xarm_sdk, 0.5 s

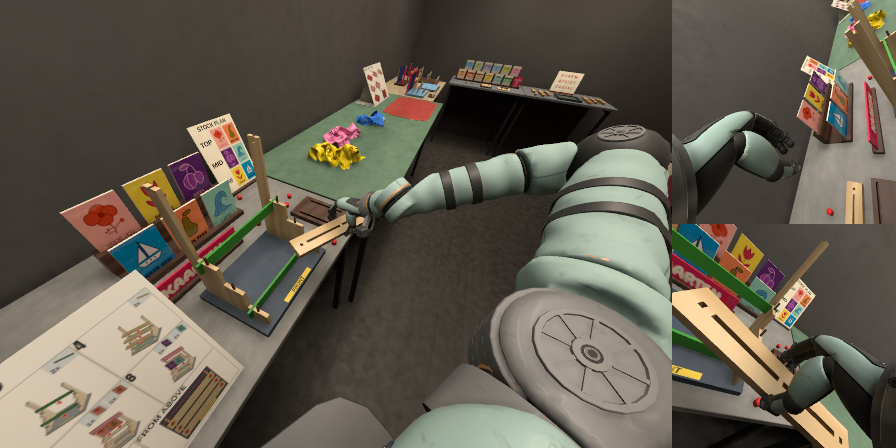R 472 -312 170, 20 9 -98, 97 13 21, 42, tips 13 9 104, 21 63 106, 5 63 105. L 450 323 359, 26 -5 -96, -93 25 -26, 18, tips 13 -24 105, 20 -54 105, 6 -54 105. Base. Head -33 38. Camera 125 -47 583, 59 -43 -69, -54 -84 6
right.set_servo_cartesian([471.9, -311.9, 169.9, 168.0, -3.5, 98.4])
right.set_gripper_position(439)
right.move_thumb(12.7, 9.0, 104.3)
right.move_index(20.7, 63.3, 105.7)
right.move_middle(4.8, 63.1, 105.0)
left.set_servo_cartesian([450.4, 322.9, 359.2, -164.7, 1.2, -104.7])
left.set_gripper_position(186)
left.move_thumb(12.6, -24.2, 104.6)
left.move_index(19.8, -54.3, 105.2)
left.move_middle(5.8, -54.5, 105.1)
base.move(0.0, 0.0, 0.0)
head.move(-32.9, 37.8)

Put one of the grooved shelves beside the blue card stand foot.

right.set_servo_cartesian([469.0, -193.0, 132.7, 164.6, -0.4, 115.5])
right.set_gripper_position(284)
right.move_thumb(12.6, 20.1, 103.3)
right.move_index(20.3, 58.3, 105.1)
right.move_middle(5.4, 58.1, 104.2)
left.set_servo_cartesian([450.4, 323.0, 359.0, -164.7, 1.1, -104.7])
left.set_gripper_position(187)
left.move_thumb(12.6, -24.3, 104.6)
left.move_index(19.8, -54.0, 105.4)
left.move_middle(5.8, -55.3, 105.1)
head.move(-32.8, 37.8)
